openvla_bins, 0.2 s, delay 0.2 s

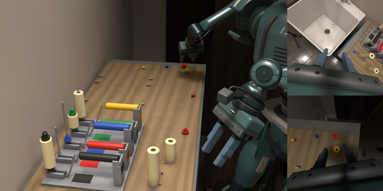R 208 -172 1832, -8 48 87, 99 -10 14, 46. L 156 130 855, -49 84 24, -34 -44 83, 44. Base. Camera 807, -2 -88 -48

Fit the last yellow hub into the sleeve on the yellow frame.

128 139 136 128 128 128 107 128 128 128 128 128 128 102 128 128 128
